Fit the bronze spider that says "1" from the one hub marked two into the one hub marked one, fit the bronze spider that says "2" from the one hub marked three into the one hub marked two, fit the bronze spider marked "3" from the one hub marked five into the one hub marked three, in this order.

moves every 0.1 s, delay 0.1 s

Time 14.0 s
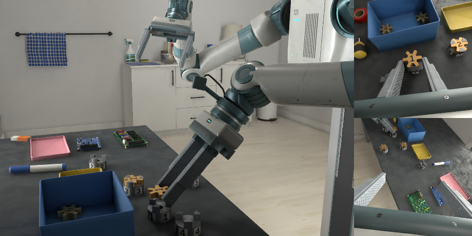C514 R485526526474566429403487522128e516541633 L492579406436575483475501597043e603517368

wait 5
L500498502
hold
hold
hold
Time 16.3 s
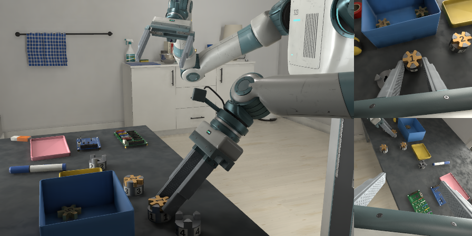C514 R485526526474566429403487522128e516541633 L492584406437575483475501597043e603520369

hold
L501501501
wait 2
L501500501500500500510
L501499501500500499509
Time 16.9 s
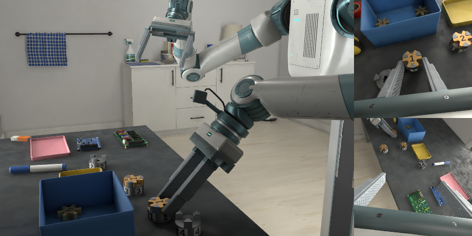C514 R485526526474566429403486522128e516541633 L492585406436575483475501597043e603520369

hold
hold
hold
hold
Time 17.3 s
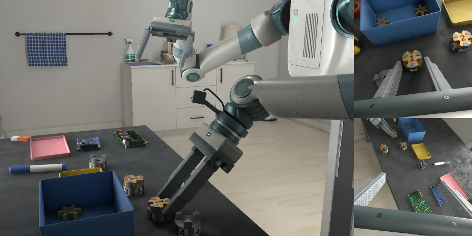C514 R485526526474566429403487522128e516541633 L492585406437576483475501597052e603520369

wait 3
L500492501
L500485501
L499473504
L496466510
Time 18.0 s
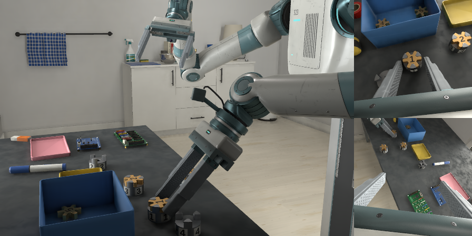C514 R485526526474566429403487522128e516541633 L492583406437576483475501597052e603520368

L490464523501499500500e477499504
L483468537501498500500e460508511
L478479547
L475489552500497499508
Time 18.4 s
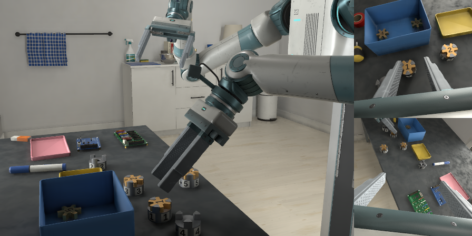C514 R485526526474566429404486523128e516541633 L488572414437576483474500597052e593520371

L476497550500497499500
L480504544500497499500
L485510534
L490514524
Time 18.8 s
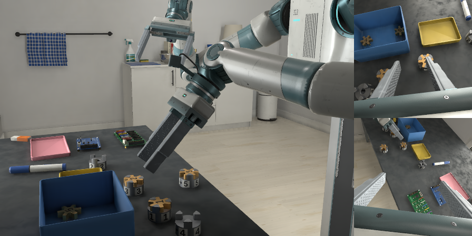C514 R485526526474566429403487522128e516541633 L481571428438576481471500596060e579527378

L495514514500499500500
L498512507
L500508503
hold
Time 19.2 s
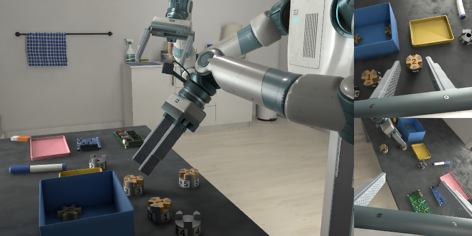C514 R485526526474566429403487522128e516541633 L478576435439577481470500595060e574533383

hold
hold
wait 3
L501499499
hold
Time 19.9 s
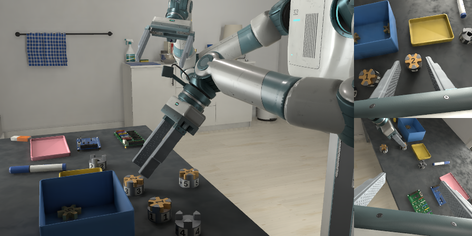C514 R485526526474566429403487523128e516541633 L478577435439577481470500595060e574533383

hold
hold
hold
L499505501
L498511500e499502501
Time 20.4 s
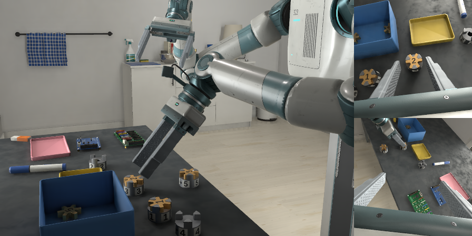C514 R485526526474566429403487522128e516541633 L478577434439577481470500595060e574533383

L497515500
L497516500
L498514501
L499512501
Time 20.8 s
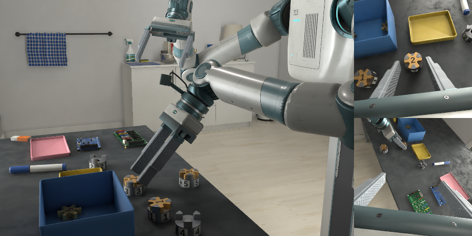C514 R485526526474566429403487522128e516541633 L477582434439577481470500595060e574534383

L501507500
L501503500
L501500500
hold
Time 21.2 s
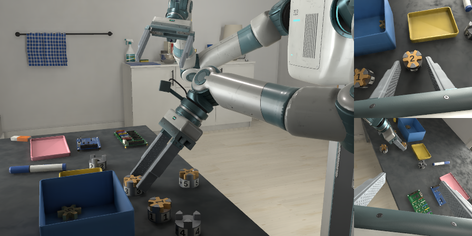C514 R485526526474566429403487522128e516541633 L477585434439577481470500595060e574535384

hold
L501499501500500500494
hold
L501499501500500500494
hold
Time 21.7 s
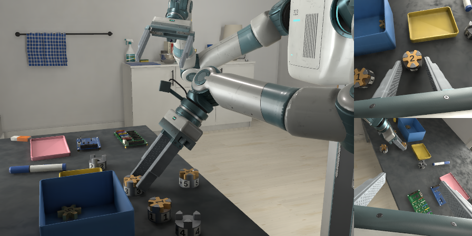C514 R485526526474566429403487522128e516541633 L477585434439577481470500595048e574535384

L500499500500500500494
hold
L501499500500500500494
hold
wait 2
